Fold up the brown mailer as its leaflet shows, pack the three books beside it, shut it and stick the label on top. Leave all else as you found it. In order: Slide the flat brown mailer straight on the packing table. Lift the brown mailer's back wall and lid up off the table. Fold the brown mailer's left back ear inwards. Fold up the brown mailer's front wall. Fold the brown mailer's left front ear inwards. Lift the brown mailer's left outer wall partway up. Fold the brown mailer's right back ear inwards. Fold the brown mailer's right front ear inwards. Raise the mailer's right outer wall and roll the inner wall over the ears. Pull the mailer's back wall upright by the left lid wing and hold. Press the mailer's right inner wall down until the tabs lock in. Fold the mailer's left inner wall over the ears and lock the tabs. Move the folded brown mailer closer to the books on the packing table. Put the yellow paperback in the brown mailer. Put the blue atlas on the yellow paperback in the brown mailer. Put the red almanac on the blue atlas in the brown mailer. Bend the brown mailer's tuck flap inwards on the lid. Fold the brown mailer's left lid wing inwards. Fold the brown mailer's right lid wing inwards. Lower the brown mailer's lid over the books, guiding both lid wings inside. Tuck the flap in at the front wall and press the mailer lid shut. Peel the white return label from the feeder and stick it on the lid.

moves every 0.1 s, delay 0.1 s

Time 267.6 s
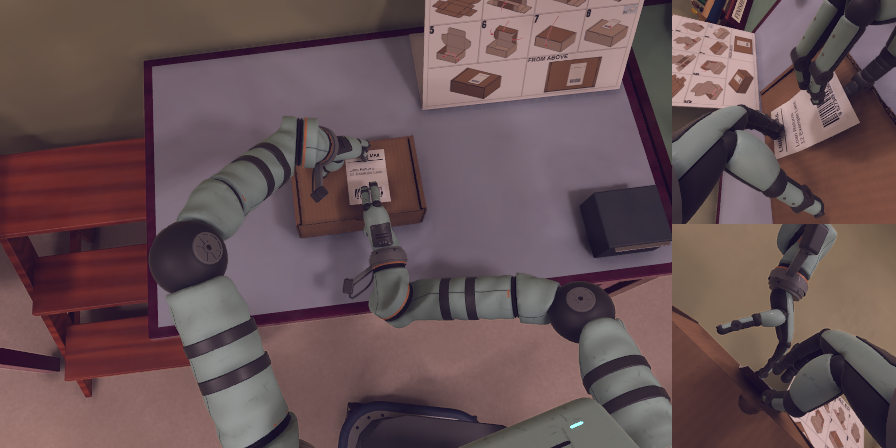C572 R507746342490558581489418557021t513520604i518554606m503554605e584714283 L495748358485599502414488451080t513509604i517412605m504413606e451665292

Rt500503501 Lm499497500
Rt500504500
Rt500504500
R501499498
R502498489 Lm499496500
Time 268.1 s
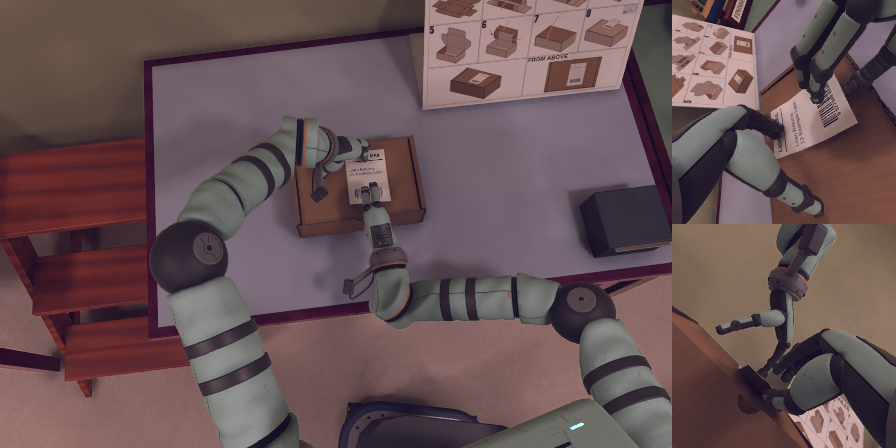C572 R507746342490558581489418557019t513523604i518554605m504555605e584714283 L495748358485599502414488451080t513509604i517412605m503413605e451665292

R503498479
R504500477497500500500
R504501480493501500500e506504499
R503502483489501500500e505502500
R502505486486501500500e504503499
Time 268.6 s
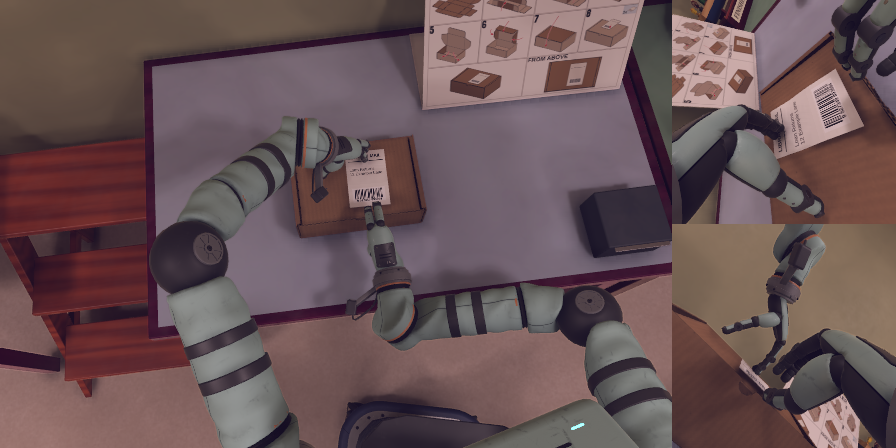C572 R508747332490562578489421561018t513524604i518554605m504555605e588718282 L495748358485599502414488451080t513509604i517412605m503413605e451665292

R502512491488502500500e501506498
R501519496493501500500e498507497 L500502498m500496499
R500520500e496506497 L501502490
R500516503499500500500e496504497 L502502482
R501508502e497502499 L503501477
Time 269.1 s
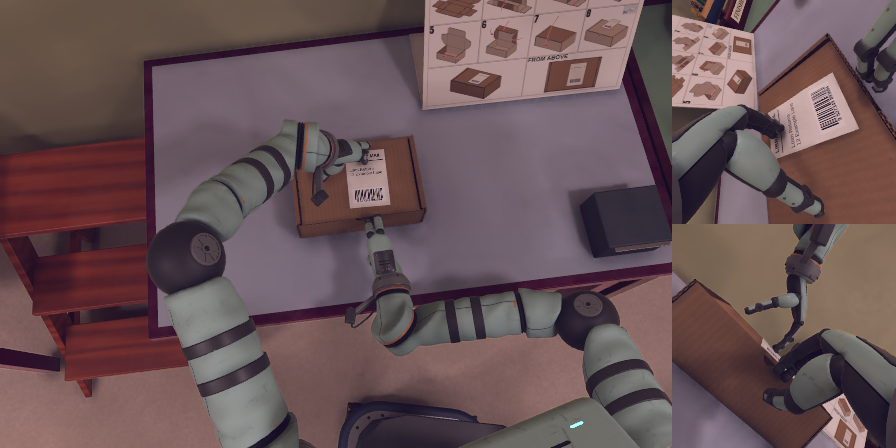C572 R509756329491574567490433573018t513524604i518554605m504555605e588721281 L495748356485599502414488450080t513509604i517412605m502409604e450664291

Re499500500 L503501475m502501501
L503501477m502503501
R501501501 L503501478i501501500
Rm500499500 L502501478m502505501
Rm500498500 L502500477m502505502
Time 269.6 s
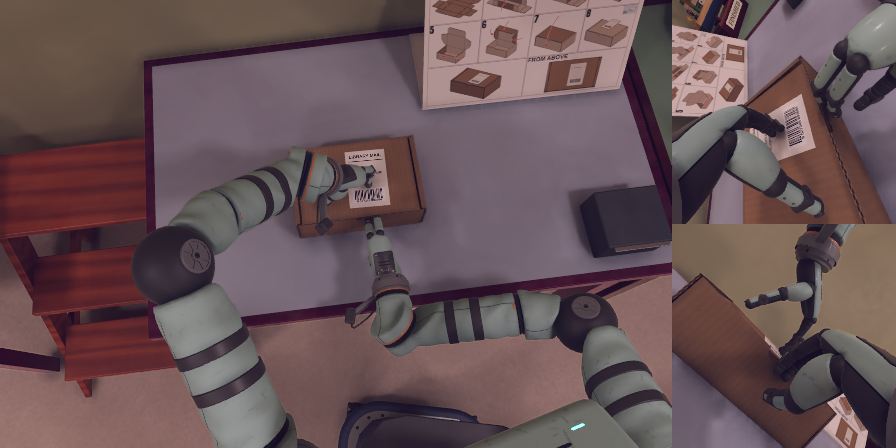C572 R509757329492574567490433573018t513524604i518554605m504555605e587722280 L496749345484599502414487450080t513509604i517412605m503408604e449657288

L503500477m502505502
L502498478m501505502
R501498500m500502501 L498485486
R501498499 L491472495
R502497493m499503501 L478474500m500499499
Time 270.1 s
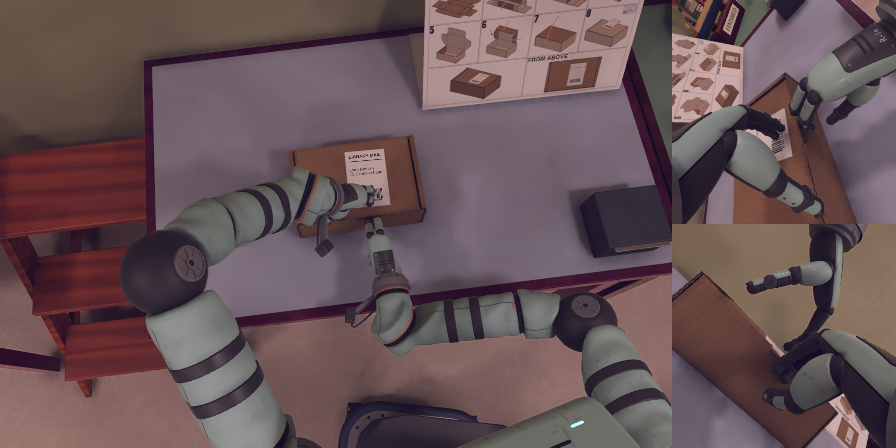C572 R509758329492574566490433574017t513524604i518554605m504552605e587722280 L497746335484599501414487450080t513509604i518413605m504414606e449649283

R502496487 L467481502m499498499e465510482
R502496485m500501500 L461485502e460520481
R502496484 L459486502e463522480
R503495484 L460486502e469521481
R503496485 L461485503e475519483
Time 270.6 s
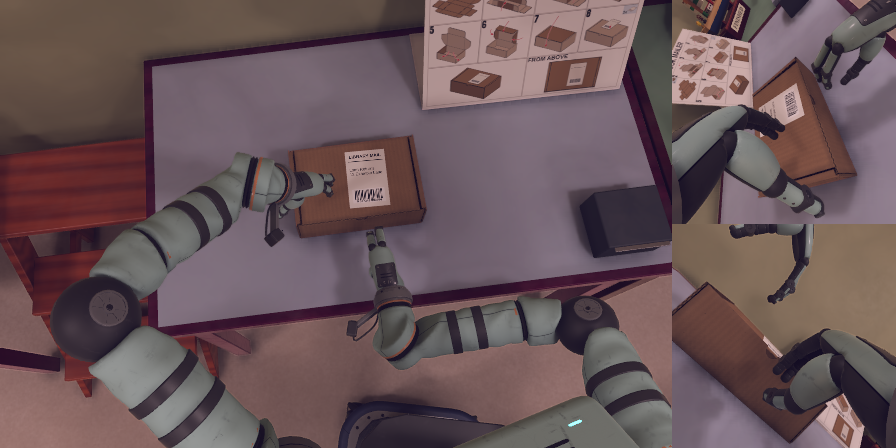C572 R509756322492574566490433574018t513524604i518554605m503555606e589724279 L476735336484599501414487451080t513509604i518413605m503413605e431654272

R502497491 L461485503
L464487502
L478492500
R501499499
L501498500
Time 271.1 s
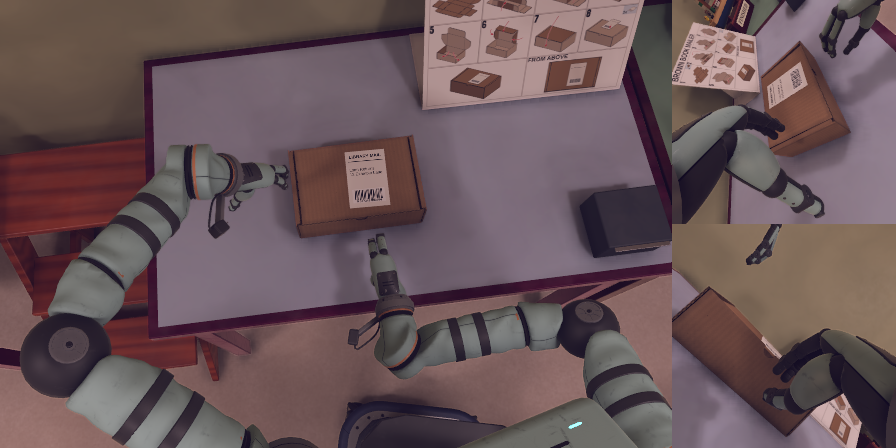C572 R510756319492574566490433574018t513524604i518554605m503555606e590726278 L459730338484599501414487451080t513509604i518413605m503413605e421659263

hold
hold
hold
hold
hold
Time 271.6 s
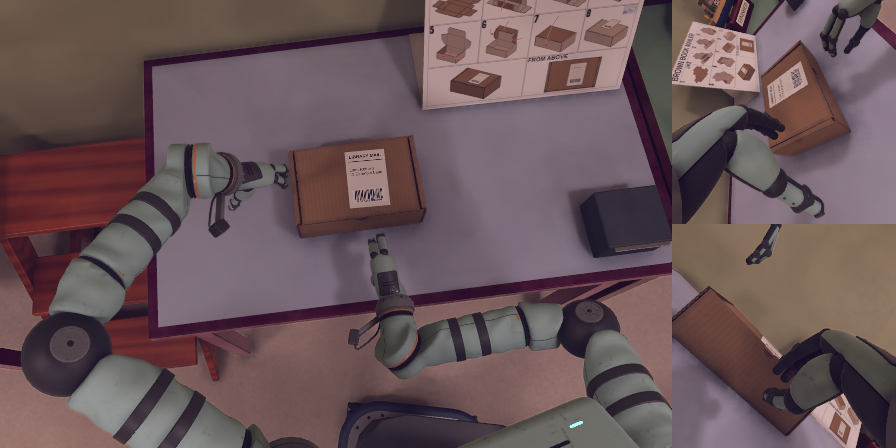C572 R510756319492574566490433574018t513524604i518554605m503555606e590726278 L459730338484599501414486451080t513509604i518413605m503413605e421659263

hold
hold
hold
hold
hold
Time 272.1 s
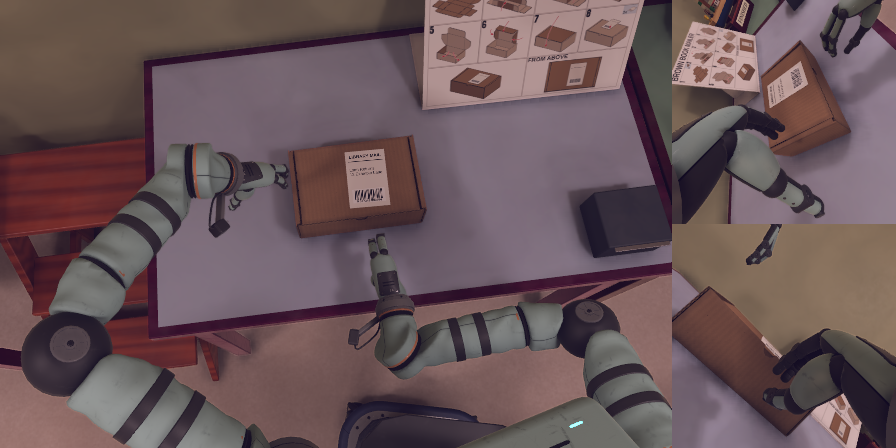C572 R510756319492574566490433574018t513524604i518554605m503555606e590726278 L459730338484599501414486451080t513509604i518413605m503413605e421659263

done
